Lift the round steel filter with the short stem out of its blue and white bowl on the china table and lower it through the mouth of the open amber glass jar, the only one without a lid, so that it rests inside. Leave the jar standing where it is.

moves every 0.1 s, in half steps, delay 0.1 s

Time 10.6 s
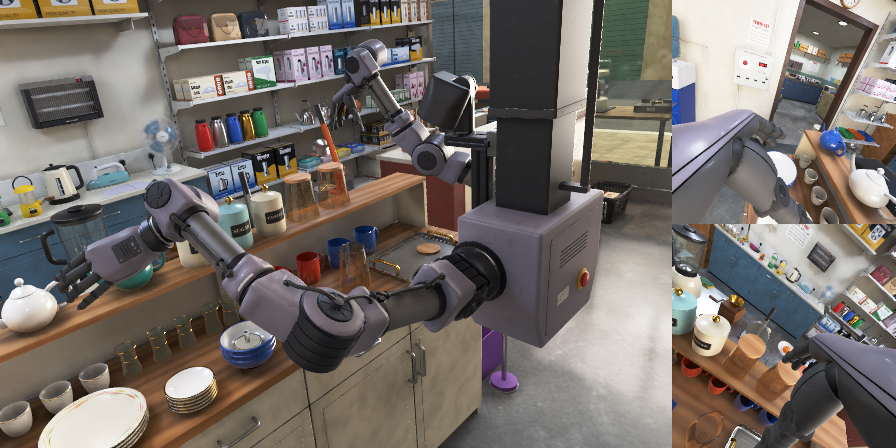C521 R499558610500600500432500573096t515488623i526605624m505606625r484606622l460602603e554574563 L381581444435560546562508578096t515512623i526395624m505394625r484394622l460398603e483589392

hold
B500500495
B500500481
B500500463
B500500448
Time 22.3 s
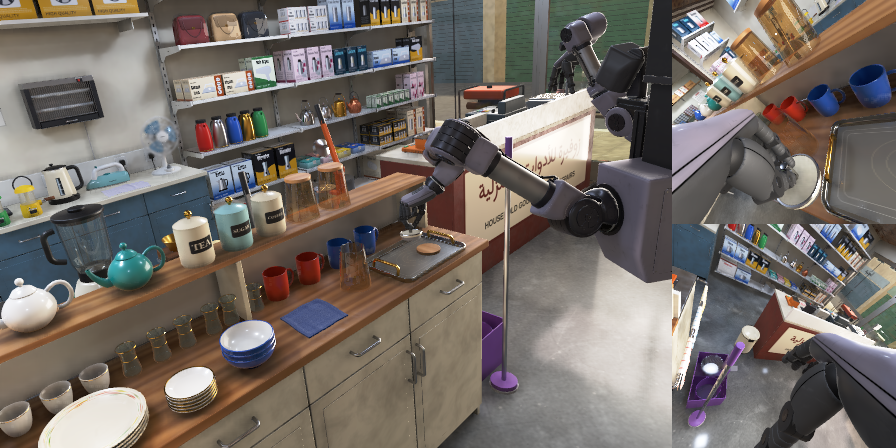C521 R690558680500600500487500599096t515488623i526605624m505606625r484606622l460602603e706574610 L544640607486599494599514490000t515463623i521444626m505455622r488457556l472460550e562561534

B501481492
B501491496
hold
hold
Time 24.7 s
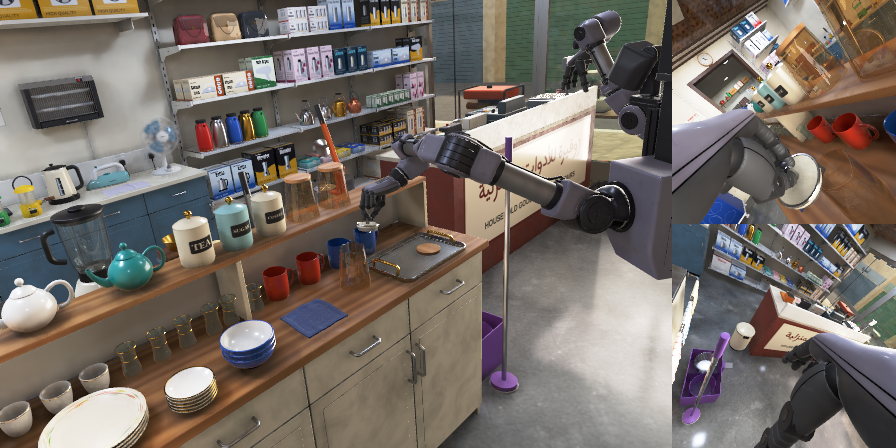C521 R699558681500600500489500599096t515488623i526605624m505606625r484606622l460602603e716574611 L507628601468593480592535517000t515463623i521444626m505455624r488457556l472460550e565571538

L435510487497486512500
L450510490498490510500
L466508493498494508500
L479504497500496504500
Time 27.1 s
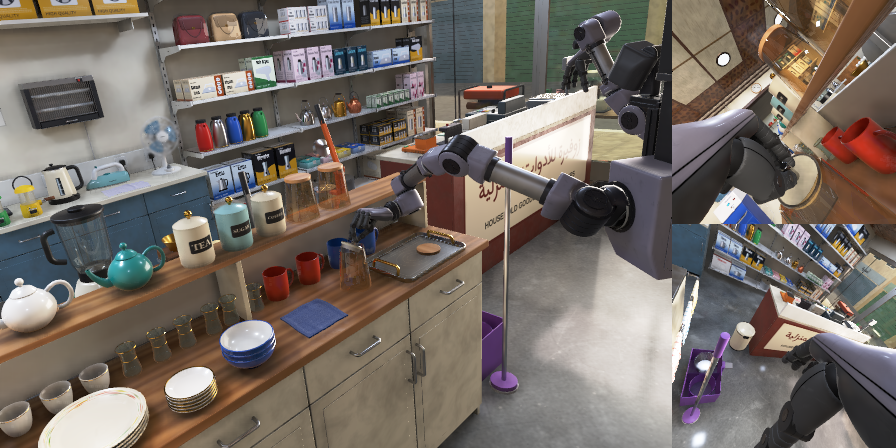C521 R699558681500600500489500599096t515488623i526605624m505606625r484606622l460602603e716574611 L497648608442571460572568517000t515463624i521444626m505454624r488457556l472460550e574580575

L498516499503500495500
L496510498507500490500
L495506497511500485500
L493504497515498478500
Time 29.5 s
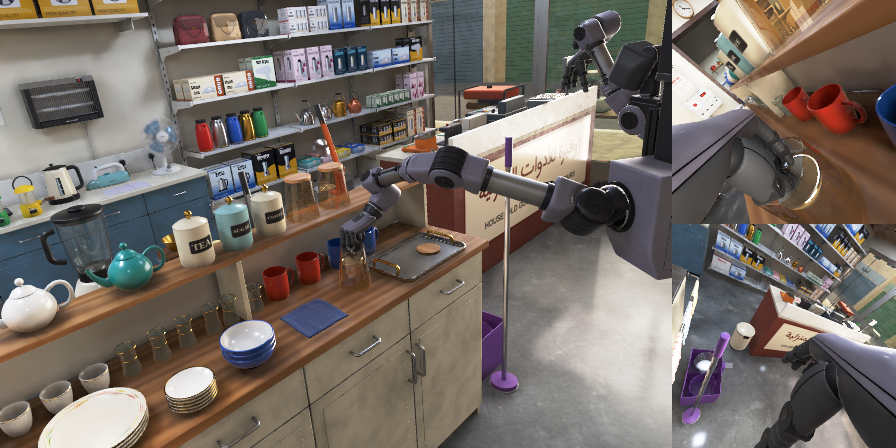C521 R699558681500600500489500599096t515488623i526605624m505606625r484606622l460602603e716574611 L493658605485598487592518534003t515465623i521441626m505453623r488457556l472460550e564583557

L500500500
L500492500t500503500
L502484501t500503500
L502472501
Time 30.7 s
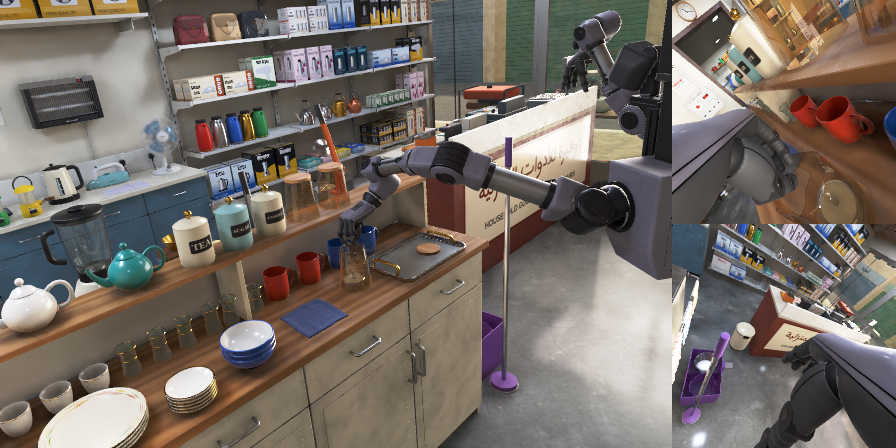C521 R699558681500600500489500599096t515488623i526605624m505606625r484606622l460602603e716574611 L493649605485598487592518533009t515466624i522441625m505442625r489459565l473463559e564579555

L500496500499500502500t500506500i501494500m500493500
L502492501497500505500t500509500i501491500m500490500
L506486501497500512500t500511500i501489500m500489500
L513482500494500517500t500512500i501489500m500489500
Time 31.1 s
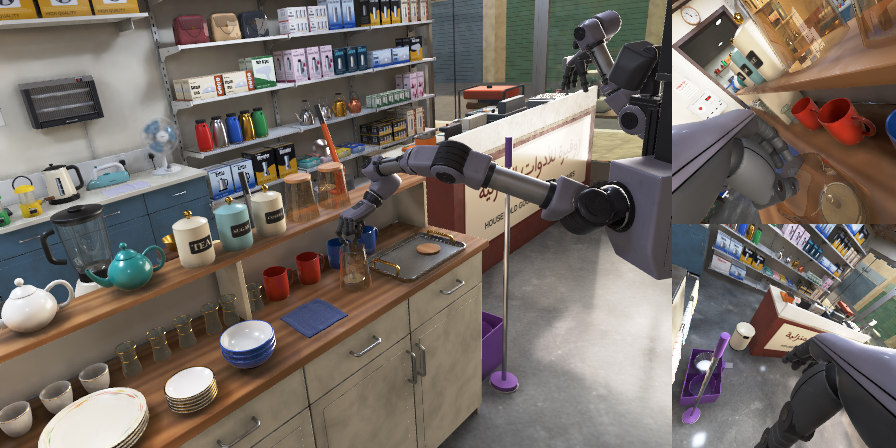C521 R699558681500600500489500599096t515488623i526605624m505606625r484606622l460602603e716574611 L493648605482597486592521533023t515472624i522434625m505434625r489460566l473463559e564579555

L521474499492502523500t500512500i501489500m500489500
L530468497489502528500t500512500i501489500m500489500
L540466494487502532500t500512500i501489500m500489500
L552464493486502535500t500512500i501489500m500489500
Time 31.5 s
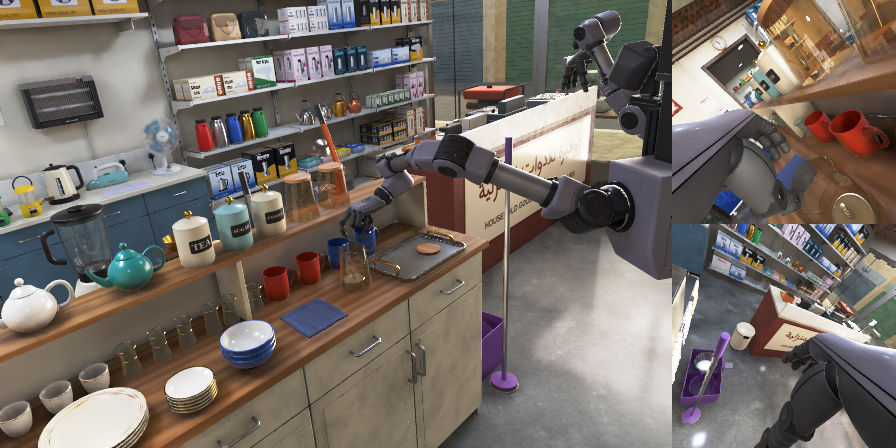C521 R699558681500600500489500599096t515488623i526605624m505606625r484606622l460602603e716574611 L498641604465591480587540530051t515486624i524420625m505420625r489460566l473463559e566575554

L562466489486502535500t500512500i501489500m500489500
L570468487486502535500t500510500i501491500m500490500
L576474485487502533500t500506500
L577478485488502530500
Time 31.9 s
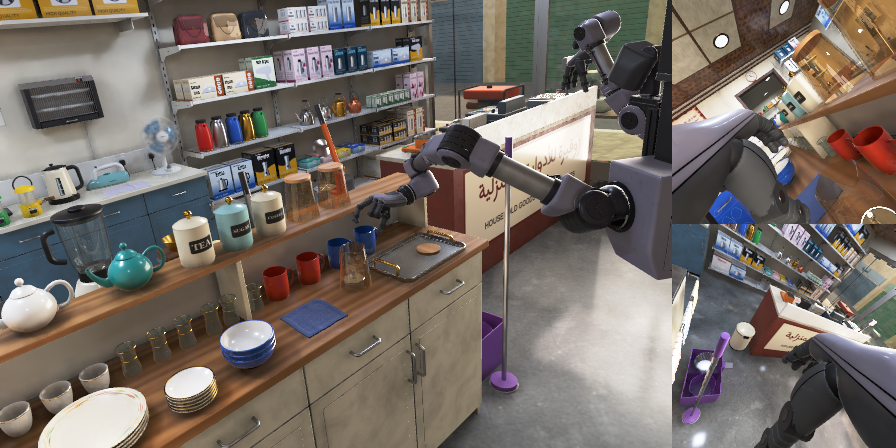C521 R699558681500600500489500599096t515488623i526605624m505606625r484606622l460602603e716574611 L510634601442577473573564523078t515500624i525407625m505407625r489460566l473463559e569569554

L568484488489500524500
L556488489491500520500
L537492491494500513500
L525496494497498507500
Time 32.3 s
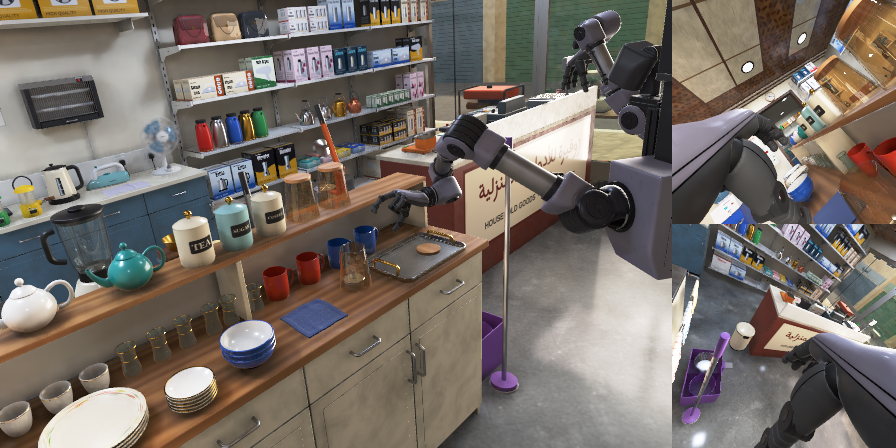C521 R700558681500600500489500599096t515488623i526605624m505606625r484606622l460602603e716574611 L523630599429563469561577518081t515501624i525406625m505405625r489460566l473463559e574564559

hold
hold
hold
hold
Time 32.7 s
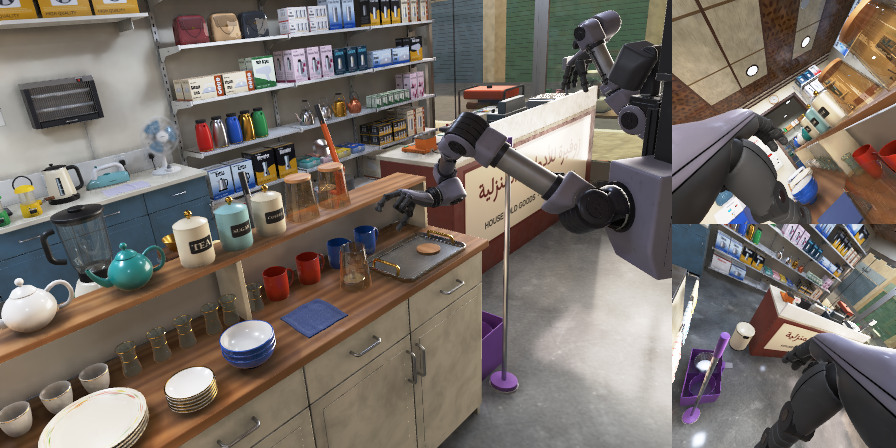C521 R699558681500600500489500599096t515488623i526605624m505606625r484606622l460602603e716574611 L525629598428562468560578518081t515501624i525406625m505405625r489460566l473463559e576563561

L500500500
hold
hold
hold
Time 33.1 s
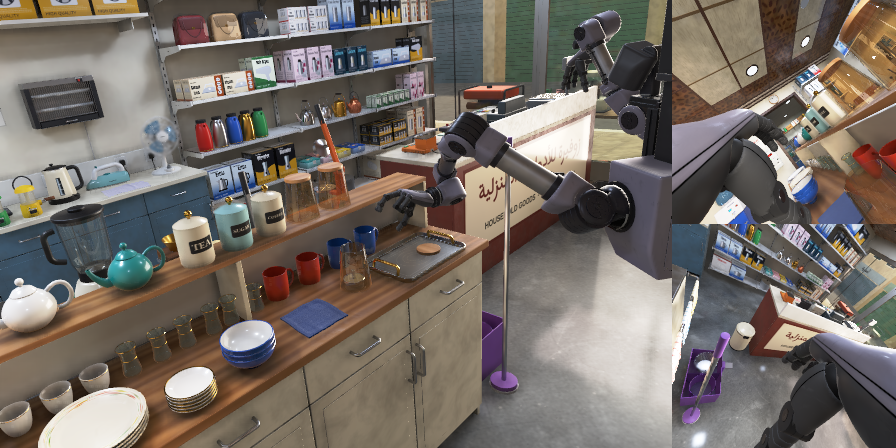C521 R699558681500600500489500599096t515488623i526605624m505606625r484606622l460602603e716574611 L525629598428562468560578518081t515501624i525406625m505405625r489460566l473463559e576563561

hold
hold
hold
hold
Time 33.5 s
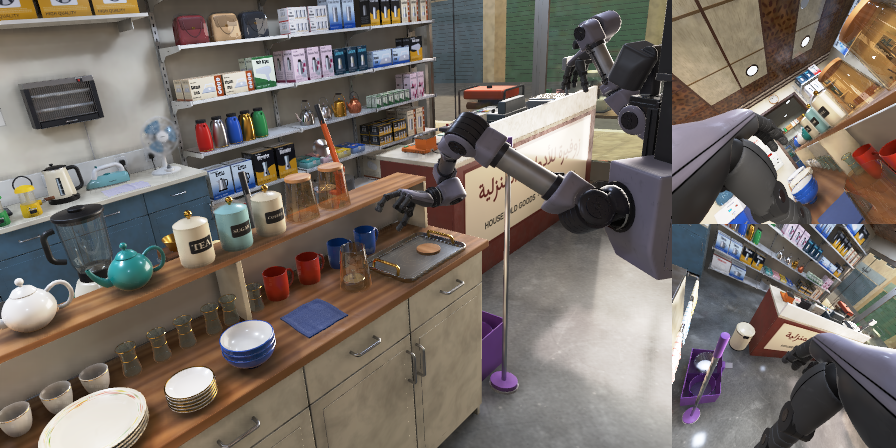C521 R699558681500600500489500599096t515488623i526605624m505606625r484606622l460602603e716574611 L525629598428562468560578518081t515501624i525406625m505405625r489460566l473463559e576563561

done
